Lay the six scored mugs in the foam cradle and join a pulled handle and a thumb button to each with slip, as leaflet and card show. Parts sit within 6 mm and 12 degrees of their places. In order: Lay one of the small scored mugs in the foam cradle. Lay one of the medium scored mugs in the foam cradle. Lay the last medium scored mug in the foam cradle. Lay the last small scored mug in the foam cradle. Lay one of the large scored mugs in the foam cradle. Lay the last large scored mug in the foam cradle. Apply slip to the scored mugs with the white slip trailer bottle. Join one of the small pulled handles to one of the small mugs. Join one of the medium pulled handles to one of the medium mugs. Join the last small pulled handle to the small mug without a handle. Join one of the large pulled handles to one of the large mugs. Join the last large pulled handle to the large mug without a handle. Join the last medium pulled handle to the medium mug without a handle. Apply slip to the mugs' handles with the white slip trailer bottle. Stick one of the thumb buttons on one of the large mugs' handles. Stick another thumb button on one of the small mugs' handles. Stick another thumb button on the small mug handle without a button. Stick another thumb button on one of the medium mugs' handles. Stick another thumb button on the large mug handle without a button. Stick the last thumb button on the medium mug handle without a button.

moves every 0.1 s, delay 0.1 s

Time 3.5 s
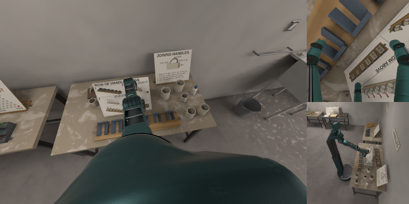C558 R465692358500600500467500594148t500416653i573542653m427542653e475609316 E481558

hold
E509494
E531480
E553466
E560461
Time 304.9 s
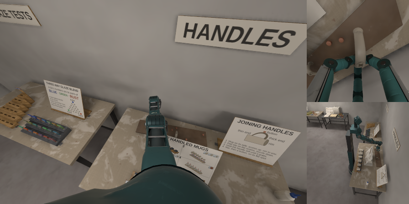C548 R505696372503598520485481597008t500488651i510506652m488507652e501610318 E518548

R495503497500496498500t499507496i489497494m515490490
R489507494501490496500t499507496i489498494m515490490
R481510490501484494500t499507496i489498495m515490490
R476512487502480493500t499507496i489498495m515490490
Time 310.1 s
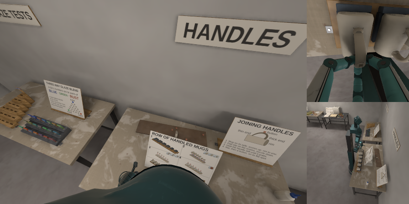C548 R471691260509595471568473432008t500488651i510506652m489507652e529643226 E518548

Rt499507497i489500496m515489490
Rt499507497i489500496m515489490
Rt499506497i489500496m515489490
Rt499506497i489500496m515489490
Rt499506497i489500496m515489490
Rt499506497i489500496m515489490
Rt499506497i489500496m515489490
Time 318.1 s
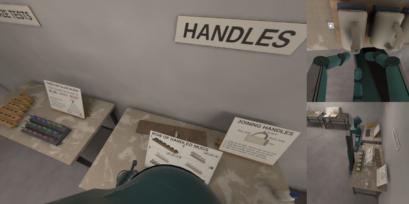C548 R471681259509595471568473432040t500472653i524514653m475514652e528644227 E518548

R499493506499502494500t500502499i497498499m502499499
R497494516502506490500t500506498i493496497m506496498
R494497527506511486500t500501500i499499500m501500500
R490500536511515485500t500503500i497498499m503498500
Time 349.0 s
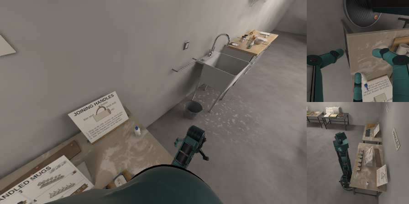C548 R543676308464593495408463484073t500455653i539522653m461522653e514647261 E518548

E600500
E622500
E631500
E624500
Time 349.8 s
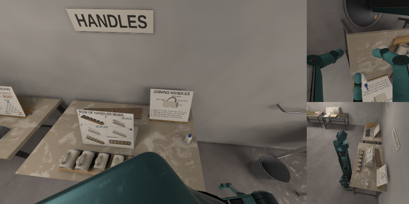C548 R584676250472593524427463558073t500455653i539522653m461522653e529647240 E567548

hold
hold
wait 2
R500501501
R502504507504503502500
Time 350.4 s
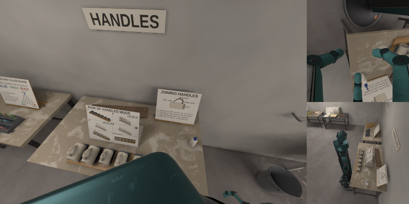C548 R584676245473593525430463562073t500455653i539522653m461522653e530647239 E570548

R503507516508506504500
R504509524511509506500
R503511531514513507500
R500511537516517509500
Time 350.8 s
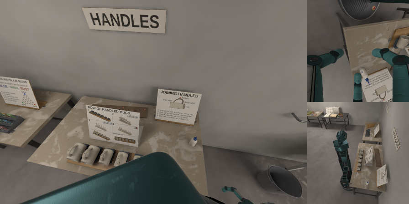C548 R585679252471588537438453563073t500455653i539522653m461522653e532647239 E570548

R497510541516519511500
R497507542515520512500
R497505543514520514500
R499503542514519515500
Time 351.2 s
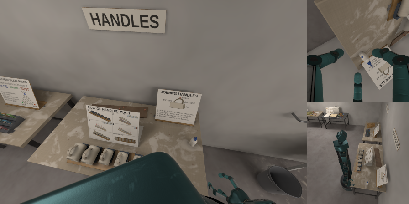C548 R585682271472572564465430563073t500455653i539522653m461522653e532647240 E570548

R502500541513518517500
R505496540512516519500
R508492540513515520500
R511489541513514521500
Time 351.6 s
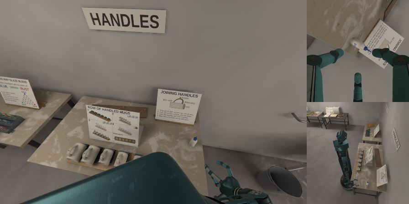C548 R586682290476550583502415552073t500455653i539522653m461522653e535646241 E570548

R512486541512512522500
R511484540512512522500
R509485540512513522500
R506487538511514522500
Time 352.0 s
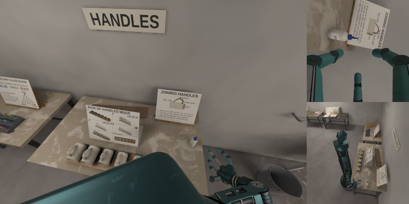C548 R590676308482527595539414532073t500455653i539522653m461522653e544643245 E570548

R501490536510515521500
R495496532509517520500
R489501526508518520500
R484505519507519520500
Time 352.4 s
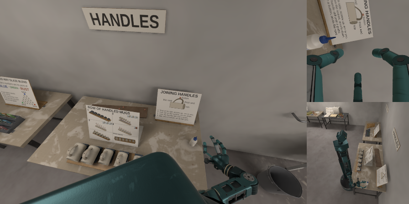C548 R591671324499508600570429507073t500455653i539522653m461522653e543643248 E570548

R480508513506519519500
R476510507506519519500
R475510501505518518500
R476509495504517517500
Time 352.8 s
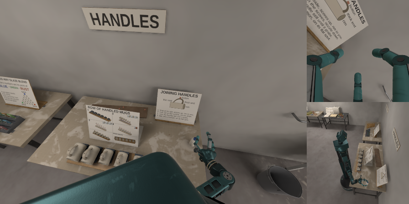C548 R584675330526503597586454479073t500455653i539522653m461522653e526648245 E570548

R478509492504515516500
R482510491503512513500
R486510492502509510500
R491511496501507508500
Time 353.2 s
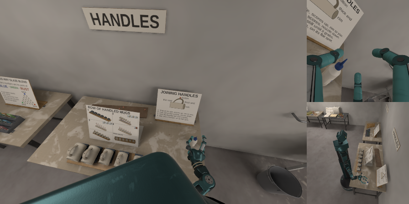C548 R576679327546507589587476457073t500455653i539522653m461522653e510650238 E570548

R495513500501505505500
R498509501
hold
hold
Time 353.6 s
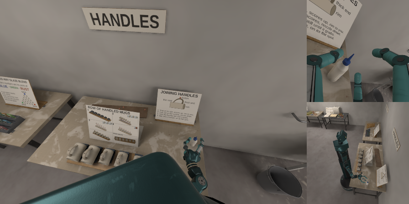C548 R573684326552510585585484450073t500455653i539522653m461522653e507650235 E570548

hold
R505502508t500503499i497498499m503498499
R509506516t500507499i493496499m508496499
R511510518t500502500i498499500m502499500
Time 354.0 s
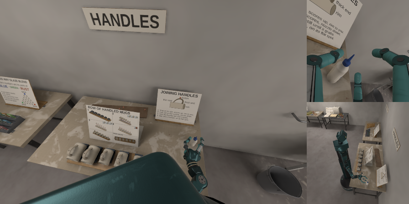C548 R574684329552510585585484450070t500457652i538522652m462522652e509650237 E570548

R509514516499500501500t500499500i501501500m499501500
R507518511
R504520507i502501500m498501500
R501522503
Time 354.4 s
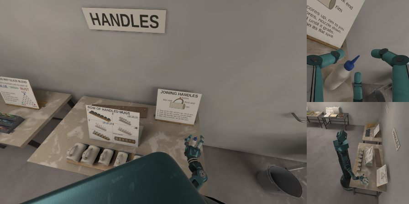C548 R578691335552511585585484450069t500457652i537521652m463521652e516649242 E570548

R500524501
R500522500
R500518500
R500514500
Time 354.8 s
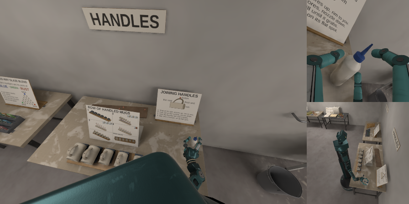C548 R578701335552511585585484450069t500457652i537521652m463521652e523648247 E570548

R500510500
R500506500
R500504500
hold
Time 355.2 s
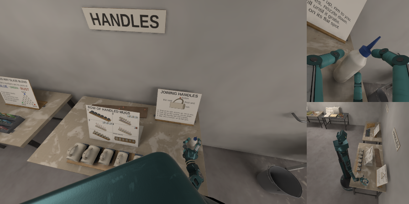C548 R578705335552511585585484450069t500457652i537521652m463521652e528647251 E570548

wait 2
Rt500505500i496498500m504498500
hold
Rm504498500
Rt500505500i496498500m504498500
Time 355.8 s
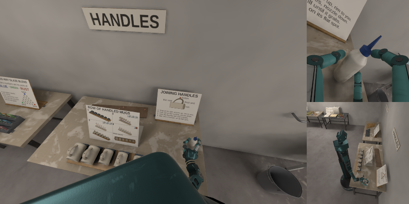C548 R578705335552511585585484450063t500461652i535520652m465520652e528647251 E570548

Ri496498500m504498500
Rt500505500m504498500
Rt500499500i496498500m504498500
Rt500499500m499500500
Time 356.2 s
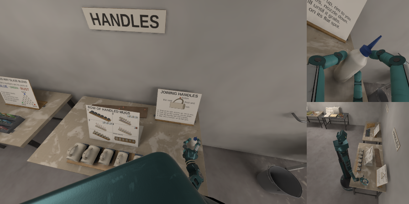C548 R578705335552511585585484450055t500465652i531518652m469518652e528647251 E570548

Ri496498500
Ri496498500
hold
R500500500i496498500
Ri496498500
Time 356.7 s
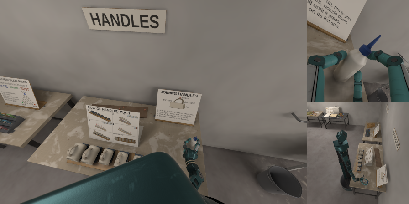C548 R578705335552511585585484450054t500463653i527516652m468518652e528647251 E570548

Ri496497500
Rt500503499i496498498m504498499
Rt500510498i489494496m511494497
Rt500515496i483490492m518490494
Rt500517495i481489491m517490493
Rm515491494
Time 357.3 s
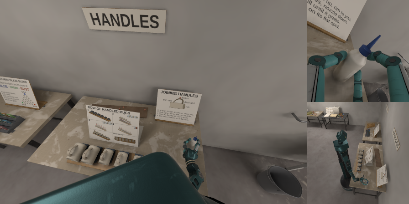C548 R578705335552511585585484450047t500464652i525514652m472516651e528647251 E570548

Rm513492495
Rt500516495i483490492
Ri484489492
Ri484489492
R500497500i484489492
R500491500i484489492m512492495
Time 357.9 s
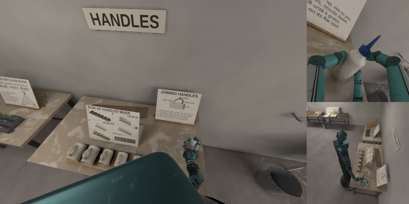C548 R578705335552511585585484450046t500464652i524514651m474515651e528647251 E570548

R500482500500499501500i485489493m511492496
R498474500500499503500i487489493m509493496
R493477497499498508500i487489494m509493497
R486489494497497516500i488489494m509493496
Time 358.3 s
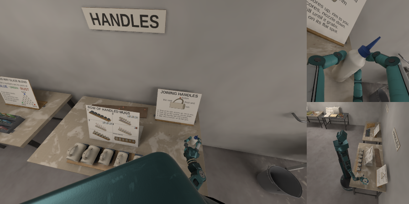C548 R577697335550514585586487451044t500463653i522513651m476514650e521649246 E570548

R480501491494496523500i488489494m509493496
R477510490492495526500i488488494m508492496
R476510488491494527500i488488494m508492496
R475506487489494527500i489487494m508492496
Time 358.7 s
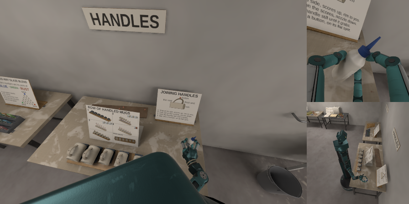C548 R568699331535538585589514457044t500463653i522513651m476514650e515649241 E570548

R476501488488495525500i489487494m508492496
R477498488488496524500t500518494i489487494m508491497
R479497488489496522500i489486494m507491497
R481498490490496520500i489486494m507491497
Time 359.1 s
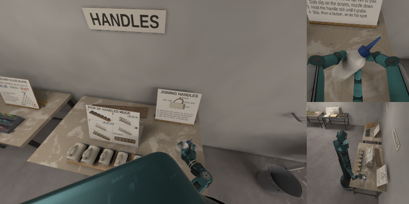C548 R556700325510562578582539459044t500463653i522513651m476514651e513650240 E570548

R484499492491497517500i490486494m507491496
R487498493492498513500i490486494m507491496
R491497495494498509500i490486494m507491497
R496498497i490486494m506491497
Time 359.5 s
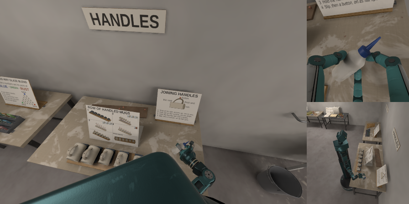C548 R549699321491572569574551456044t500463653i522513651m476514651e513650240 E570548

Ri490485494m506491497
R500500500i490485494m506491497
Ri491485494m505491497
Ri491485494m505491497 B497500505
Ri491485494m505491497 B488500518
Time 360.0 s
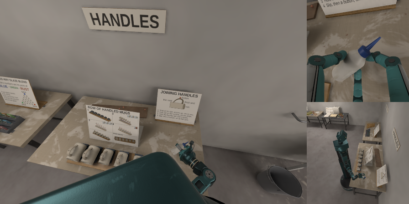C548 R549699321489572568573552456044t500463653i522513651m475514651e514650240 E570548

Ri491485494m505491497 B479499533
Ri491485494m504491497 B475499539
Ri491485494m504490497 B480499530
Ri491485494m504490497
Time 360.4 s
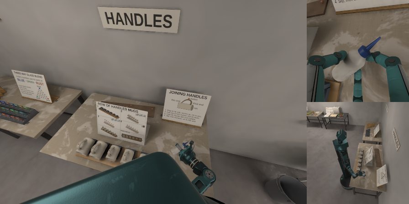C548 R548699321489572568573552456044t500463653i522513651m475514651e513649240 E570548

Ri491485494m504490497
Ri491485494m504490497
Ri491485494m504490497
Ri491485495m503490498
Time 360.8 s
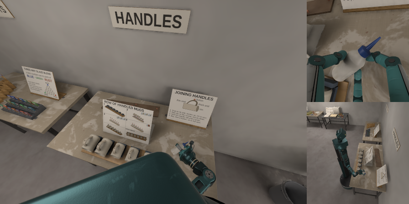C548 R548699321490572568573552456044t500463653i522513651m475514651e513650240 E570548

Ri491485495m503489498
Ri491486495m503489498
Rt500519493i491486494m503489497
Ri491486494m503489497
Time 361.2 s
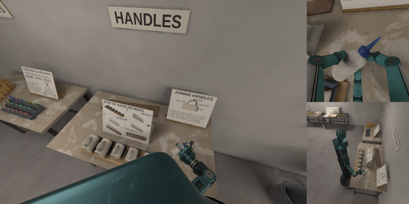C548 R549699321490572568573552456044t500463653i522513651m475514651e515650240 E570548

Ri491486494m503489497
R499499500i491486494m503489497
R496497498498500502500t500518494i491486495m502488498
R494494497495499505500i491486495m502488498
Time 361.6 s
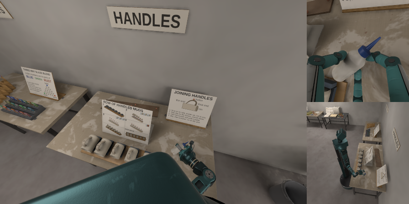C548 R548699321489572568573552456044t500464652i522513651m475514651e513649240 E570548

R494492496492499508500i491486495m502488498
R493489495490499510500i491486494m502488497
R490486493487498512500i491486494m502488497
R486483492485498515500i491486494m502488497
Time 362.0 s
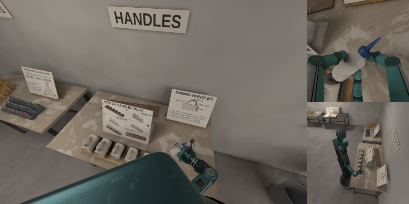C548 R546696319481578560568555451044t500464652i523513651m475514651e515649241 E570548

R482481490482498517500i491486495m502488498
R479482488480498517500i491486495m502488498
R478484487479497517500i491486495m502488498
R476486485479497517500i491486494m502488497
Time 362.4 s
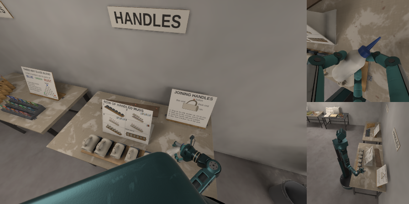C548 R538689314460584537556555438044t500464652i523513651m475514651e518649243 E570548

R474487485478498516500i491486494m502488497
R471488484478498515500i491486494m502488497
R470487484479498515500i491486495m502488498
R471485484479498515500i491486495m502488498
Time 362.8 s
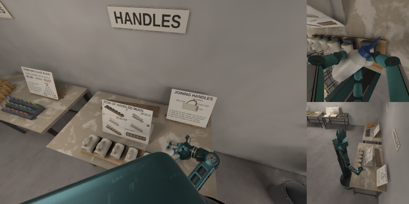C548 R525683307439579508547544423044t500464652i523513651m475514651e519649245 E570548

R475484485481498513500i491486495m502488498
R478484486483498512500i491486494m502488497
R481486488485499511500i491486494m502488497
R484489489486499509500i491486494m502488497
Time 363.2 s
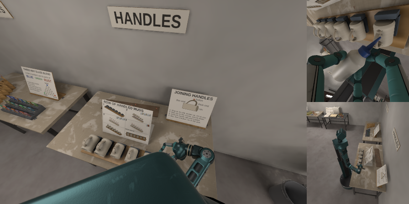C548 R513676299425564484542529414044t500464652i523513651m475514651e519649246 E570548

R487493491488499507500i491486495m502488498
R489497493490499506500i491486494m501489498
R492502494493500505500i491486494m501489498
R496506496495500503500i491486495m502488498
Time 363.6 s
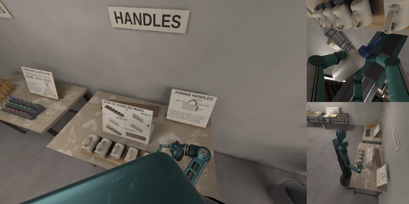C548 R507672295419551473541517410044t500464652i523513651m475514651e518649246 E570548

R498505498i491486495m502488498
Ri491486495m502488498
Ri490486494m502488498
Ri490486494m502488498
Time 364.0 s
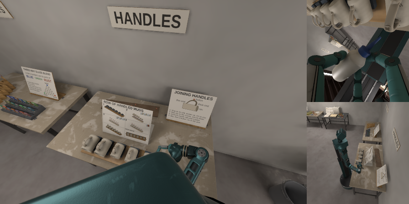C548 R506674294417548470540514410044t500464652i523513651m475514651e517649245 E570548

R500501499i490486494m502488498
R497506497i490486494m502488498
R495510495i490486494m502488497
R495509495i490486494m502488497
R497506496i490486494m502488497
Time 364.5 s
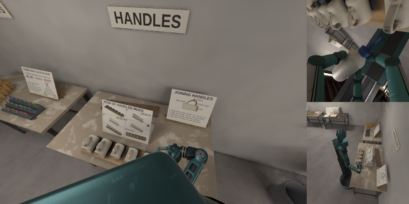C548 R504677293417548470541514410044t500464652i523513651m475514651e516649244 E570548

R500505498i490486494m501489498
R503505501i490486494m501489498
R503504502i490486494m501489498
R502502501i490486494m502488498
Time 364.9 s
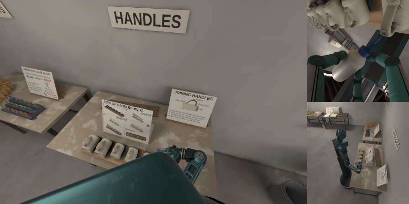C548 R504679292417548470540514410044t500464652i523513651m475514651e516649244 E570548

R501501500i490486494m502488498
Ri490486494m502488498
R498497499i490486494m502488498
R495493499501500501500i490486494m502488498
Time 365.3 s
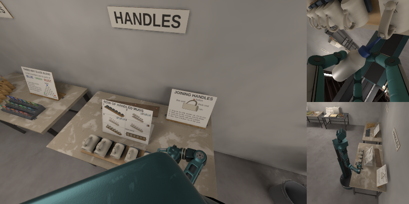C548 R505680292417548470540514410044t500464652i523513651m475514651e516649244 E570548

R488492501502499503500i490486494m502488498
R480494504504497506500i490486494m502488498
R471498507506496508500i490486494m502488498
R467500508506496509500i490486494m502488497
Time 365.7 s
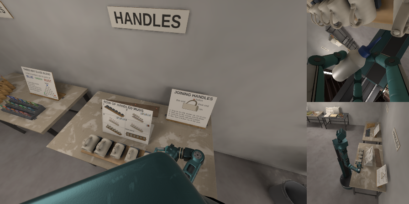C548 R499677293416545470542519411044t500464652i523513651m475514651e514649243 E570548

R469499506506497509500i490486494m502488497
R474497505505498507500i490486494m502488497
R479497505504498506500t501518494i490486494m501488498
R485499503503499504500t501518494i490486494m501489498
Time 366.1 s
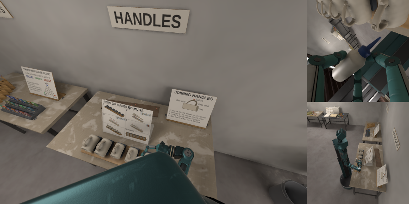C548 R486677295413537469544531416044t500464652i523513651m475514651e513649242 E570548

R493500502502500502500t501518494i490486494m501489498
Rt501518494i490486494m501488498
Rt501518494i490486494m502488498
Rt501518494i490486494m501488498
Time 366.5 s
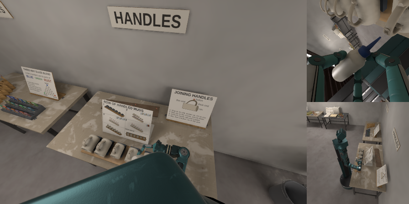C548 R482676297412535469543535417044t500464652i523513651m475514651e512649242 E570548

R500500499t501518494i490486494m501488498
R497503497t501518494i490486494m502488498
R496505496t501518494i490486494m502488498
R498506498t501518494i490486494m502488498
R501505500t501518494i490486494m502488498
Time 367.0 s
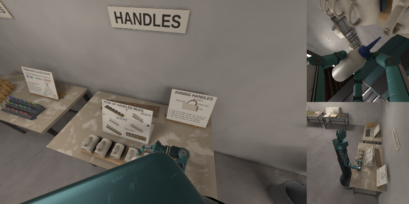C548 R481678296412535469543536417044t500464652i523513651m475514651e512650241 E570548

R502504501t501518494i490486494m502488498
R502503501t501518494i490486494m502488497
R501501501t501518494i490486494m502488497
R500499500t501518494i490486494m502488497
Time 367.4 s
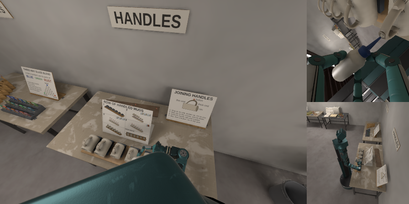C548 R481680296412535469543535417044t500464652i523513651m475514651e512650242 E570548

R499496499t501518494i490486494m501488498
R496493498500499500500t501518494i490486494m501489498
R491491501500496501500t501518494i490486494m501488498
R484492504500494501500t501518494i490486494m501488498
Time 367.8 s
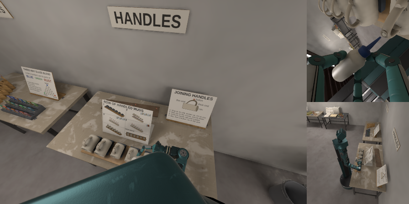C548 R481678296412535468544535417044t500464652i523513651m475514651e512650241 E570548

R476494507500491500500t501518494i490486494m501488498
R470495508500489500500t501518494i490486494m501488498
R469494508500489500500t501518494i490486494m501488498
R471493508500489500500t501518494i490486494m501488498
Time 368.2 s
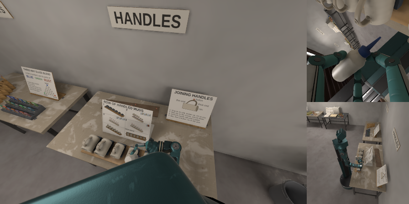C548 R471675298417535457554536424044t500464652i523513651m475514651e513649247 E570548

R475492506500491500500t501518494i490486494m501488498
R479492505500494501500t501518494i490486494m501488498
R484495504500495501500t501518494i490486494m501488498
R488498502500496500500t501518494i490486494m501488498
